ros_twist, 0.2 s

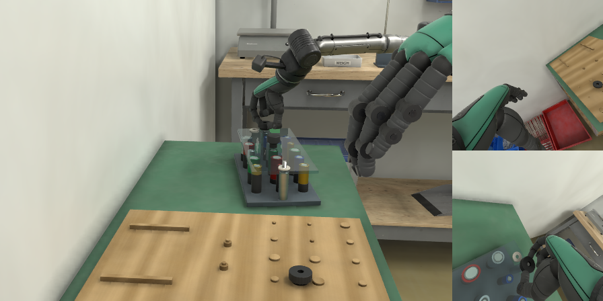R 524 -480 897, 0 0 -100, 54 -84 0, 16, tips 18 26 106, 18 67 108, 6 46 62, -10 43 55, -22 42 51. L 440 295 1092, -1 1 -100, -100 1 1, 96, tips 15 12 123, 21 -106 124, 4 -106 125, -13 -107 122, -28 -104 102. Base. Camera 603 702 1227, 1 -95 -31, -100 -1 1

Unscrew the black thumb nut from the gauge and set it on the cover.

right_twist: {linear: {x: 0.000, y: 0.004, z: -0.001}, angular: {x: 0.00, y: -0.01, z: -0.84}}
right_gripper: {position: 0.001}
right_thumb: {thumb_x: 0.002, thumb_y: 0.015, thumb_z: -0.005}
right_index: {index_x: 0.003, index_y: -0.010, index_z: -0.008}
right_middle: {middle_x: 0.000, middle_y: 0.000, middle_z: 0.000}
right_ring: {ring_x: 0.000, ring_y: 0.000, ring_z: 0.000}
right_little: {little_x: 0.000, little_y: 0.000, little_z: 0.000}
left_twist: {linear: {x: 0.000, y: 0.000, z: 0.000}, angular: {x: 0.00, y: 0.00, z: 0.00}}
left_gripper: {position: 0.096}
left_thumb: {thumb_x: 0.000, thumb_y: 0.000, thumb_z: 0.000}
left_index: {index_x: 0.000, index_y: 0.000, index_z: 0.000}
left_middle: {middle_x: 0.000, middle_y: 0.000, middle_z: 0.000}
left_ring: {ring_x: 0.000, ring_y: 0.000, ring_z: 0.000}
left_little: {little_x: 0.000, little_y: 0.000, little_z: 0.000}
cmd_vel: {linear: {x: 0.000, y: 0.000}, angular: {z: 0.00}}
